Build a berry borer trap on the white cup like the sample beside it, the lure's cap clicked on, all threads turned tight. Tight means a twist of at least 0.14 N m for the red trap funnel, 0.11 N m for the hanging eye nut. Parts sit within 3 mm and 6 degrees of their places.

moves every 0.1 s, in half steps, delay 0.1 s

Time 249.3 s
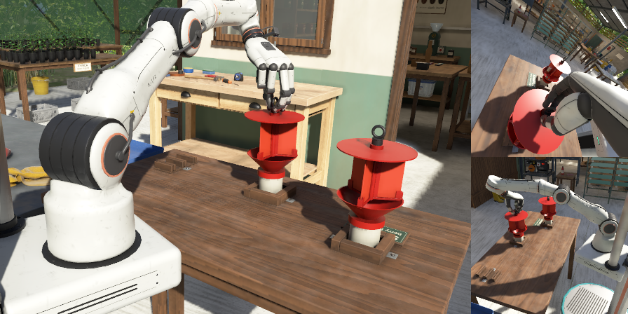C518 R531563568503600496556495418018t521546676i533584677m508586678r485561579l469559572e468511499

Rt500491500i500511500m500511500r500498505l501498504
R500494496500498500500t500488500i500516500m501513499l500498505
R500484496500490500500t500491500i500515500r501496506l501498508
R500466496500476500500i500506501m501504500r500499507l501499506
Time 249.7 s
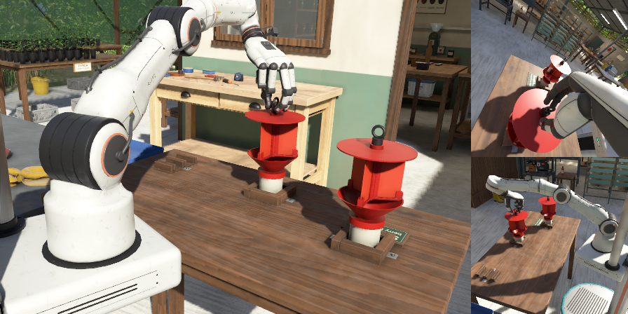C518 R531562568503600495560494420043t521535676i533600677m509598677r486558585l469557577e468509498

R498454495500460500500i501499501l500500504
R498452496502446499500r500500506l500500502
R497456497502442499500r500500503l500500502
R497464497502448499500r500500503l501500502
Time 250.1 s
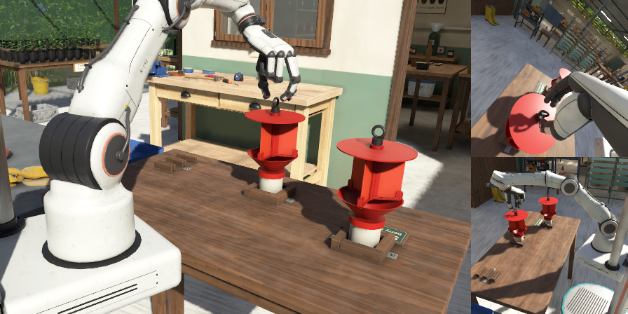C518 R531554567504600496582495442044t521534676i534599678m509599678r486557591l469556582e463497490

R497472497502458499500l501500502
R498484496502476499500l501499501
Rl501499501
hold
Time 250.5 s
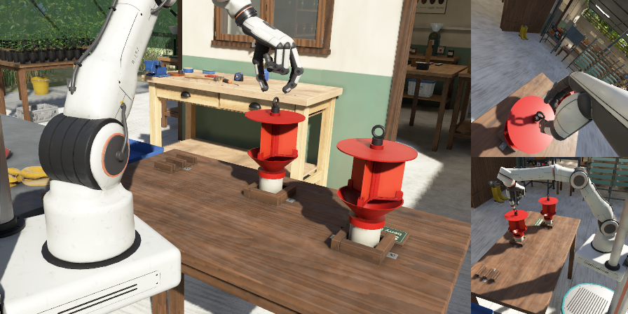C518 R531550568504600498594495465044t521534676i534599678m509599678r486557594l470556584e459487479

hold
hold
hold
R501496497
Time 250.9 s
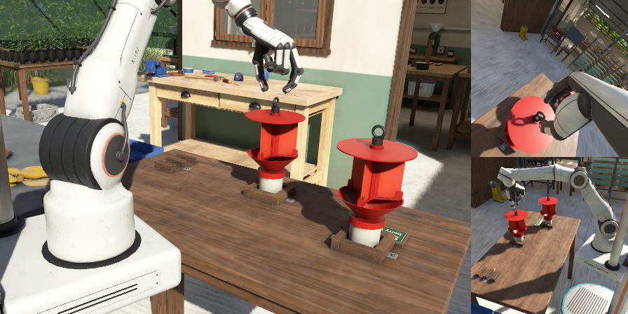C518 R531549568505600498593495465044t521534676i534599678m509599678r486557594l470555584e459486479

R503496497
hold
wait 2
Rt501500501i500501500
Rt500492502i498510502m499492495
